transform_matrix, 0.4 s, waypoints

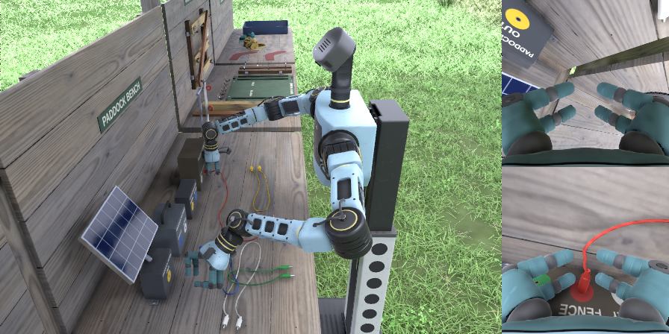R 550 -361 29, 1 0 -100, -22 98 -1, 26, tips 18 -21 109, 19 21 109, -19 21 109, -19 -21 109. L 491 434 145, 63 31 -71, -66 69 -29, 25, tips 19 21 109, 19 -21 109, -19 -21 109, -19 21 109. Base. Camera 256 1251 977, 6 -87 -49, -100 -5 -4
right matrix: -0.976 -0.218 0.013 0.550 -0.218 0.976 -0.003 -0.361 -0.012 -0.006 -1.000 0.029; gripper: 0.026; thumb: 0.018 -0.021 0.109; index: 0.019 0.021 0.109; middle: -0.019 0.021 0.109; ring: -0.019 -0.021 0.109
left matrix: -0.396 -0.663 0.635 0.491 -0.656 0.688 0.310 0.434 -0.643 -0.294 -0.708 0.145; gripper: 0.025; thumb: 0.019 0.021 0.109; index: 0.019 -0.021 0.109; middle: -0.019 -0.021 0.109; ring: -0.019 0.021 0.109
base: 0.000 0.000 0.000

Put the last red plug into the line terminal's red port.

right matrix: -0.976 -0.218 0.013 0.529 -0.218 0.976 -0.003 -0.360 -0.012 -0.006 -1.000 0.054; gripper: 0.025; middle: -0.019 0.020 0.109
left matrix: -0.396 -0.663 0.635 0.490 -0.656 0.688 0.310 0.434 -0.642 -0.294 -0.708 0.145; thumb: 0.019 0.021 0.110; index: 0.019 -0.021 0.110; middle: -0.019 -0.021 0.110; ring: -0.019 0.021 0.110
